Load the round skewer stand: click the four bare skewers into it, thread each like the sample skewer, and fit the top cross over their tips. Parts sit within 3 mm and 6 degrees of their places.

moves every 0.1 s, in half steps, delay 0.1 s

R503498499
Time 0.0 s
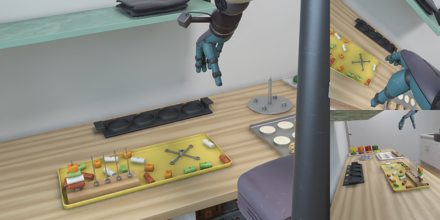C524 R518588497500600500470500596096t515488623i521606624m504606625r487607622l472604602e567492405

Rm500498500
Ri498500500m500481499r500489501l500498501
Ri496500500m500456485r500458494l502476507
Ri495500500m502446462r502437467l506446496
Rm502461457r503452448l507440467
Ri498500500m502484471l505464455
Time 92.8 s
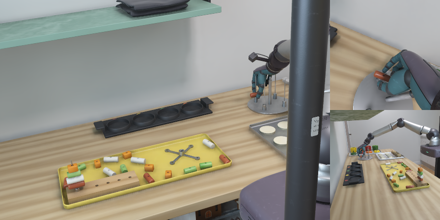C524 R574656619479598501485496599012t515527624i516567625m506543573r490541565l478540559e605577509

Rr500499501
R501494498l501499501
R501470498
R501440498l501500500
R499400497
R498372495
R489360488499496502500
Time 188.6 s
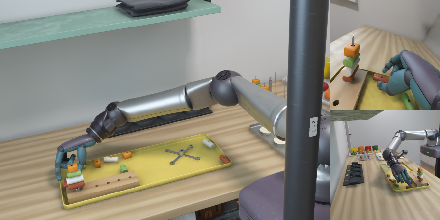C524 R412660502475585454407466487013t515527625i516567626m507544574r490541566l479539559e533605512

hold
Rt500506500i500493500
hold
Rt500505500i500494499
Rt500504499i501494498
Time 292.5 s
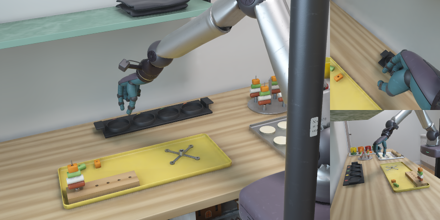C524 R453629544477597492440492580011t515528624i515565625m507544574r490540566l478539559e547539480

R379558421496498492500
R381562421496500492500
R387572423496500494500
R396580428496500494500
R421582446
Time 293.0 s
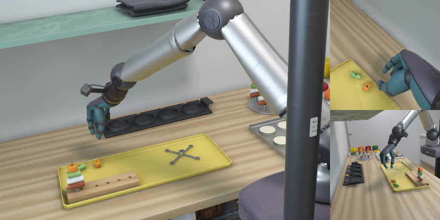C524 R430641529482598488439498579011t515528624i515565625m507544574r490540566l478539559e525547474

R449574464499500497500
R475550481
hold
hold
hold
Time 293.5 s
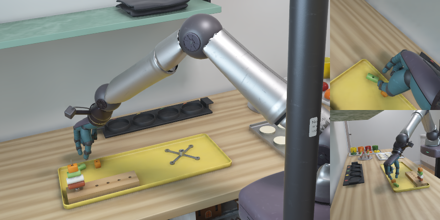C524 R421653524483598487439500579011t515528624i515565625m507544574r490540566l478539559e513556471

R503500499
hold
hold
hold
R504498499
R506498500
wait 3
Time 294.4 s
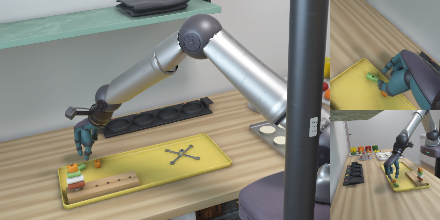C524 R421653524483598487439500579011t515528624i515565625m507544574r490540566l478539559e513556471

R489506488500498500500
R477516480
R476528477
R482534483
R492534491
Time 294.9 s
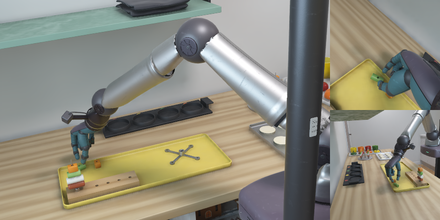C524 R418656521484598487439500579011t515528624i515565625m507544574r490540566l478539559e511558470

R498530495
R501520498
hold
R503504499
Rt500504500i500496500
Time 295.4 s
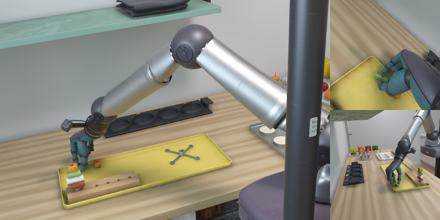C524 R417661521484598487438500579011t515528624i515565625m507544574r490540566l478539559e508561470

hold
Ri500496500
Rt500500501i500499500
Rt500502499i500496499m500500499r500500499
Rt500503499m500500497r500500497l501500498
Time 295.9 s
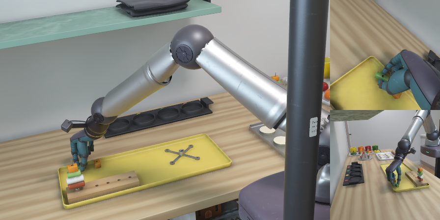C524 R417661521484598487439500579007t515531624i515562625m507544574r490540566l478539559e508561470

Rt501505499i501496499
Rm500500497r500500497l501500497
Rt500504499m500500497r500501498
Ri500496499r500501498l500501498
hold
